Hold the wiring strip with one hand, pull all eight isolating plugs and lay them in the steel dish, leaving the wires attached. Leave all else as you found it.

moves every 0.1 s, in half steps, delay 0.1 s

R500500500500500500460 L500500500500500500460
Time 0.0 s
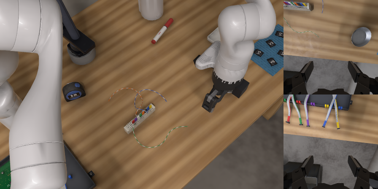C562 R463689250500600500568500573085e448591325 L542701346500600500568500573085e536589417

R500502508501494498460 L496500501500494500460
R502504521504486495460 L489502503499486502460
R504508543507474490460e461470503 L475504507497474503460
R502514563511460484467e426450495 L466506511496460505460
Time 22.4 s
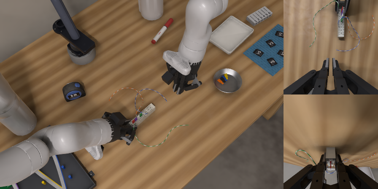C562 R476737342545578542431500573019e407624257 L510720363480596482431500573008e514579421

L412490451497500503500
L412490453e452504479
L421492457497500503500e453504482
L428494462e463506483
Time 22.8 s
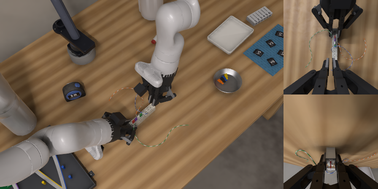C562 R476737342545578542432500573019e407624257 L490718352478596480432500573008e503580417

L448506470498500501500e477510480
L460520480
L482536490
L493546496
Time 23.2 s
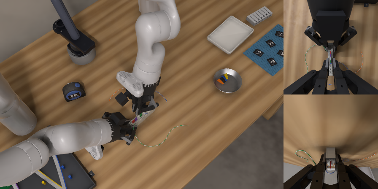C562 R476737342545578542432500573019e407624257 L481722348478595479432500573008e499583411

L502544499
L504534501
L507522504
L509516511
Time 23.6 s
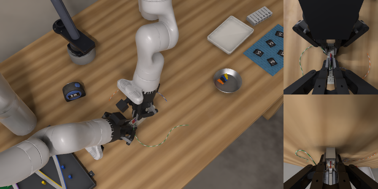C562 R476737342546578542432500573019e407624257 L482730348478595479432500573008e502586406

L513508512
L513502512
L510500509
hold
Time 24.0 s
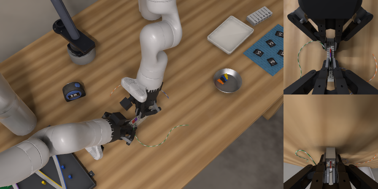C562 R476737342546578542432500573019e407624257 L484731350478595479432500573008e505587406

L500500500
hold
L501500498500500500492
hold
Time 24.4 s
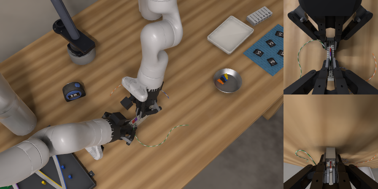C562 R476737342545578542432500573019e407624257 L484731350478595479432500573008e506587407

hold
hold
hold
L500496500
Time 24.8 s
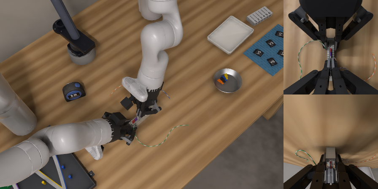C562 R476737342545578542432500573019e407624257 L484731350478595479432500573001e506587406

L501490498
L501484498498500501500
L501478496
L499474496
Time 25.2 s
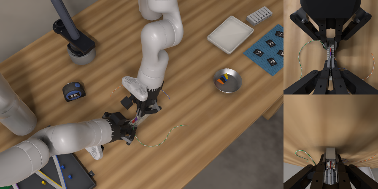C562 R476737342545578543431500573019e407624257 L484729350477595478432500573001e506586408

L501476498
L499482504502500501500
L499484504
L500486500
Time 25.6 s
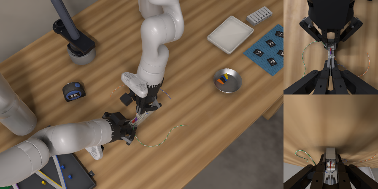C562 R476737342545578543432500573019e407624257 L484724350477595478431500573001e504583412

L499492502
hold
hold
hold
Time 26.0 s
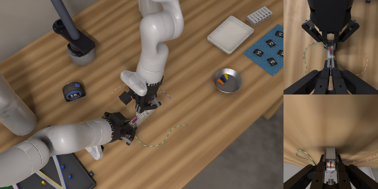C562 R476737342545578543432500573019e407624257 L484723350477595479432500573001e503582412

L504486501
L511472505
L530472511
L552488522
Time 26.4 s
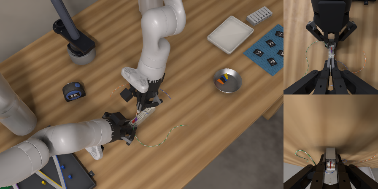C562 R476737342545578543432500573019e407624257 L487719351478595478431500573001e504580417

L575496529e538494520
L590502535
L599506540
L598506542
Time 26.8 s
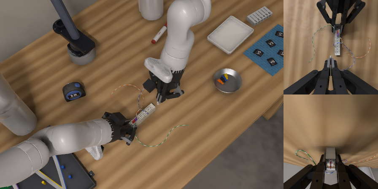C562 R476737342546578543432500573019e407624257 L507718359477595478431500573001e515579422

L597506539
L599506538
L599506538
L599506538e543508515
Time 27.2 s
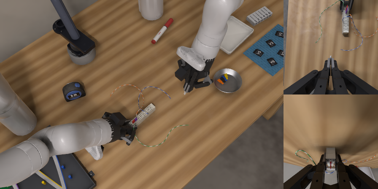C562 R476737342546578543432500573019e407624257 L529719368477595478432500573001e527580427

L599506540
L599506540
L597508538
L592514536
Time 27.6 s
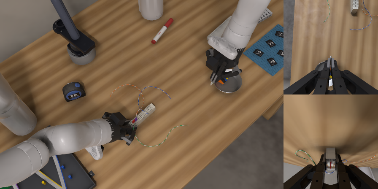C562 R476737342546578542432500573019e407624257 L550721377477595479432500573001e538583431

L577524529
L558532524
L537530515
L522520509501498498500
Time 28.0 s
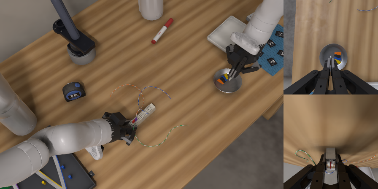C562 R476737342546578542432500573019e407624257 L564727382477595478432500573001e548588432

L507512504
hold
hold
hold
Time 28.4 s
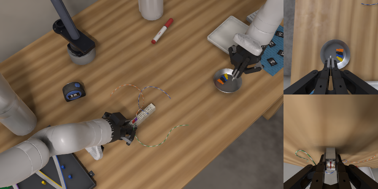C562 R476737342546578542432500573019e407624257 L565728383478595479431500572001e549589431

hold
L500510500
L498522499
L498524499
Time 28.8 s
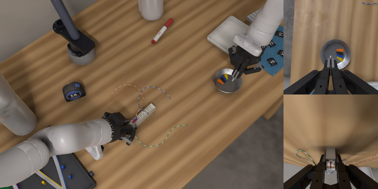C562 R476737342546578542432500573019e407624257 L565731383477595479431500572001e550590430

L501516498500500500510
L500508500500500500503
hold
hold
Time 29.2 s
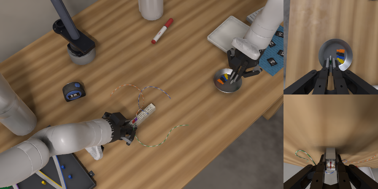C562 R476737342546578542432500573019e407624257 L565733383477595479431500572015e552591430

hold
hold
hold
hold
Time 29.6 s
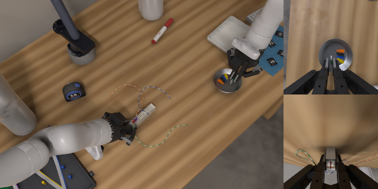C562 R476737342546578542432500573019e407624257 L565733382478595479431500572008e552591430

hold
L494502507
L488498513
L485484514
